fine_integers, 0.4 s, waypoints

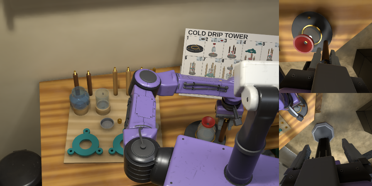R 342 -109 409, 0 0 -100, 0 -100 0, 94. L 508 33 122, 0 0 -100, 23 -97 0, 27. Base. Camera -529 100 1377, 65 17 -74, 28 -96 2
34187,-10875,40874,-31413,19,-8,9400,50766,3293,12185,-31207,-3560,1,2683,0,0,0

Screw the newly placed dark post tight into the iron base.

34185,-10887,40866,-31412,19,-16,9400,50762,3224,12173,-27320,-15491,0,1283,-14,0,3
